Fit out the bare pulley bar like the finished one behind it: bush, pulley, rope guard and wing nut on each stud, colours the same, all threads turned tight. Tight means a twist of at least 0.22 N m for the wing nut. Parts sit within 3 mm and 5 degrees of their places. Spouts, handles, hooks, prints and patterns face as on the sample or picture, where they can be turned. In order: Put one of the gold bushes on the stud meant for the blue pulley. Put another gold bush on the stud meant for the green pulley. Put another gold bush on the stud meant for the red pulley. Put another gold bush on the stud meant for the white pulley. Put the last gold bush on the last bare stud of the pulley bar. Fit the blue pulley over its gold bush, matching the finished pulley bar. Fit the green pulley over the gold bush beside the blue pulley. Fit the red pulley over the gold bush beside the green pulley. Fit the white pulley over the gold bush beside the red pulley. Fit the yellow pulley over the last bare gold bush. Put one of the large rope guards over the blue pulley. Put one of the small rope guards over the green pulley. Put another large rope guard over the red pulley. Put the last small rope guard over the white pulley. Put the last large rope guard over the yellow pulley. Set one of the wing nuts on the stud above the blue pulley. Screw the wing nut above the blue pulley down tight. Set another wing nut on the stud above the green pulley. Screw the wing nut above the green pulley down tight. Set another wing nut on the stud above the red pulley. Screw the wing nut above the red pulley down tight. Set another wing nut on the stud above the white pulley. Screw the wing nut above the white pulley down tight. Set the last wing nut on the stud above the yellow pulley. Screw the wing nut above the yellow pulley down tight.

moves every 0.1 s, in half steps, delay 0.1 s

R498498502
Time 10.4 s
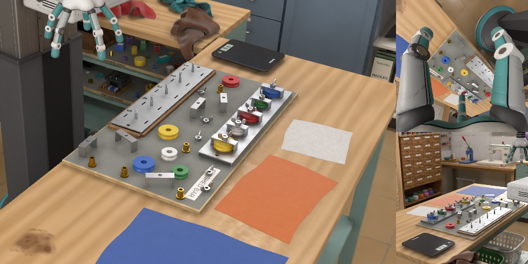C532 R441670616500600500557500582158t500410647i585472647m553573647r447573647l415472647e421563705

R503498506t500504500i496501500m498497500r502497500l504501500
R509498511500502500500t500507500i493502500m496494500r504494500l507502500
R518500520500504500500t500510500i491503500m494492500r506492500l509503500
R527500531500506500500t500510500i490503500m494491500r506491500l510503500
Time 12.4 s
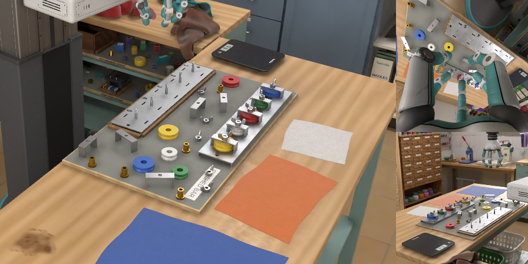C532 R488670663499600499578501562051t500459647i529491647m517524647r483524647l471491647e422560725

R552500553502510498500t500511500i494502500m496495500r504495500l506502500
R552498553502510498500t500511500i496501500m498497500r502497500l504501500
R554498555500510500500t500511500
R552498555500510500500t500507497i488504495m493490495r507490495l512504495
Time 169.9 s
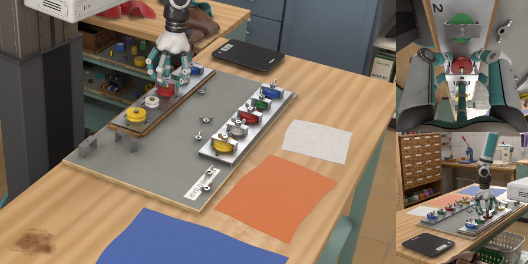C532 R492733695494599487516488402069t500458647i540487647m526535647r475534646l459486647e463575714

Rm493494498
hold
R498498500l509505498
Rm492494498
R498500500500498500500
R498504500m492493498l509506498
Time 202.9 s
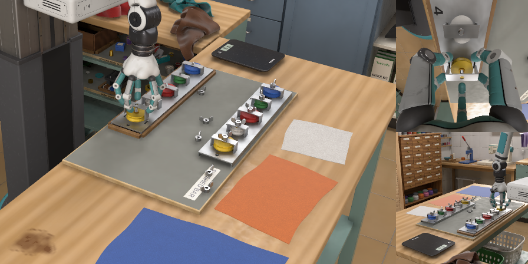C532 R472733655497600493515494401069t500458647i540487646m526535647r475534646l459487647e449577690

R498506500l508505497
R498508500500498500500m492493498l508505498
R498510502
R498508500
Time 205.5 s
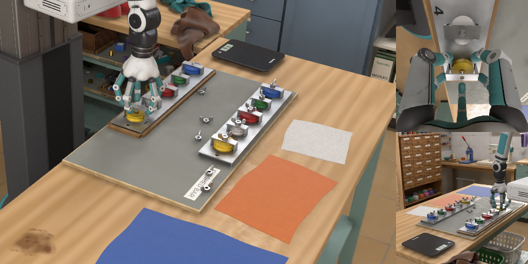C532 R472734656497600493516494402069t500458647i540487646m526535647r475534646l460486647e449578690

hold
R496498498
hold
hold
Rm489490496l512508496
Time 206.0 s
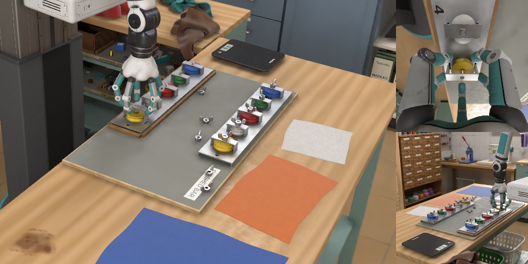C532 R472734655497600493516494402069t500458647i540487646m526535647r475534646l460486647e449578690

hold
R498498500498500500500
R500500500496500502500
R500504502496500502500m488490495
R500506502
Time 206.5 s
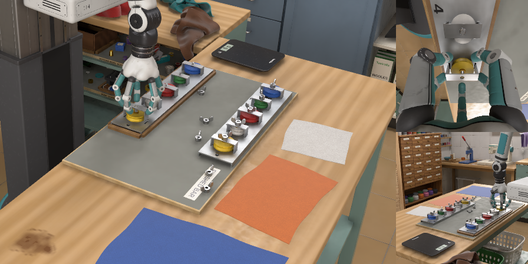C532 R472735655495600491516492402069t500458647i540487646m526535647r475534646l460486647e450578690

R498506500
R496504498
hold
R500500500l513509495
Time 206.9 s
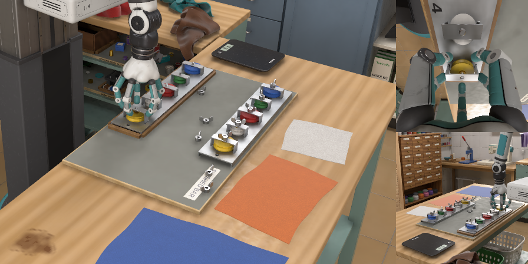C532 R472736655495599491516492402069t500458647i540487646m526534646r475534646l459486647e451579689

R500498502
Rm488490495
R498498502
R496500502m487490495
hold
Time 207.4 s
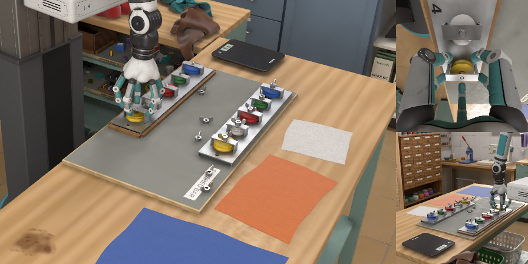C532 R472736655495599491516492402069t500458647i540487646m526534646r475534646l459487646e451579689

R498500500m487490496
R498502500
R498500500
hold
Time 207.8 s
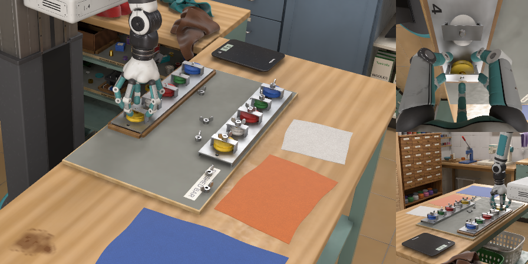C532 R472737656495599491516492402069t500458647i540487646m525535646r475534646l459487646e451579689

Rm487489496l514509496
hold
Rm487488495
R500496502m487488495
hold
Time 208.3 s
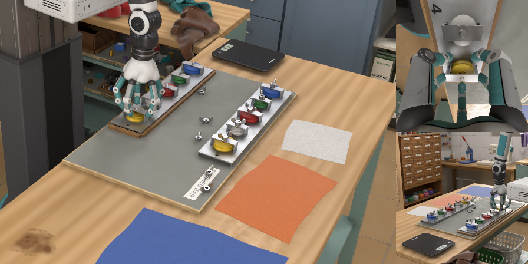C532 R472736656495599491516492402069t500458647i540487646m525535647r475534646l459487647e451579689

R500498502m487488495
R498502502
R498502500m487487495l515508495
hold
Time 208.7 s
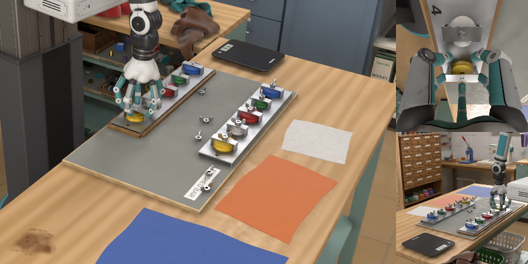C532 R473737656495599491516492402069t500458647i540487646m525535647r475534646l459487647e452579689

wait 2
R498498502l516508495
hold
R498500502m487487494
Rm487486494
R498500500
R498502500l517508495
hold
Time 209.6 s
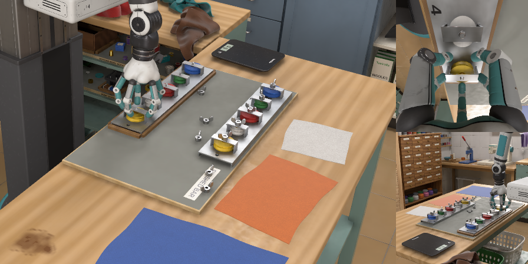C532 R473737656495599491516492402069t500458647i540487646m525535647r475534646l459487647e452579689

hold
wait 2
R498500502t500498500i502499500m488487495r499501500l516508495
Rt500495500i505498500m490491495r497504500l512507495
Rt500491500i508497500m493494496r495507500l507505496
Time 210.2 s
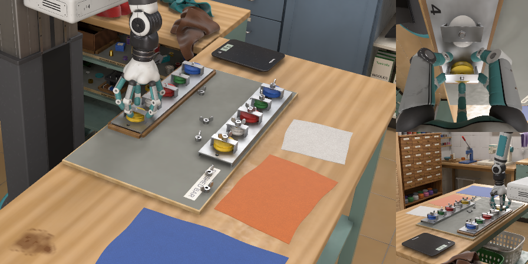C532 R473737656495599491516492402070t500457647i540487646m525535647r475535646l459487647e452580688

Ri507498500m494496496l506505496
Rm495496497l505504497
Rm496497498l504503498
Rm497498499l503503499
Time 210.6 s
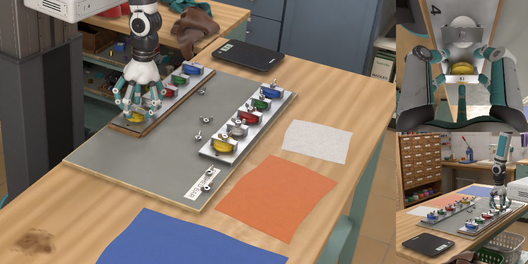C532 R473737656495599491516492402081t500449647i548484646m525536645r470541646l458487645e452580688

Rm498499500l501502500
Rm498500500l500501500
Ri501500500m499500500l499501500
Rm500501500l499500500
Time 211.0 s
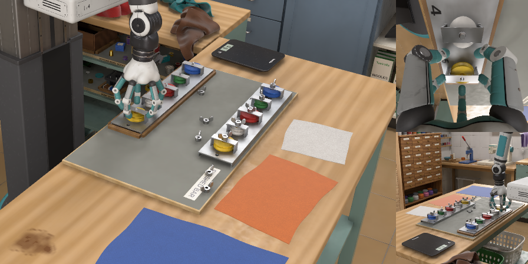C532 R473737656495599491516492402082t500449647i548484646m525537645r470541646l456487645e452580689

Rm501502501l498499501
Rm502502501l498499501
Rm503503501l497498501
Rt500499500i501499500m504503500r499501500l496497500
Rt500497500i503499500m505504500r498502500l495497500
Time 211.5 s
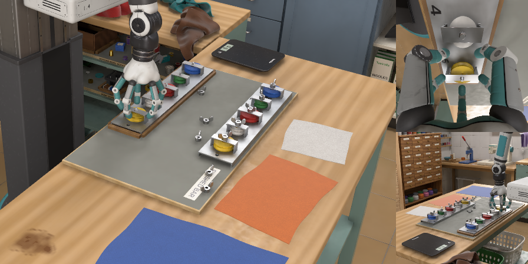C532 R473737656495599491516492402084t500449647i548484646m527540646r470541646l454486646e452580689

hold
hold
Ri501500500
hold
